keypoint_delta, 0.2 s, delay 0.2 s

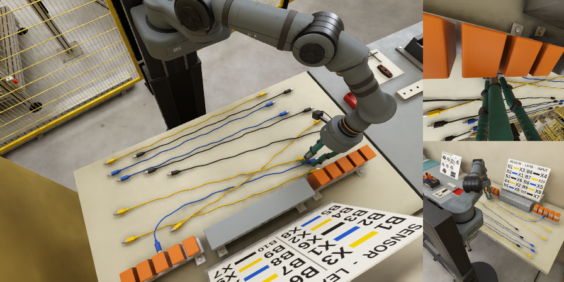R 320 789 319, -25 97 -8, -17 -13 -98, 30. Base. Camera 1683, -3 89 45, 100 4 0

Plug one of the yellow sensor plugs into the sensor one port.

R503514502499498477507503517 B500500500
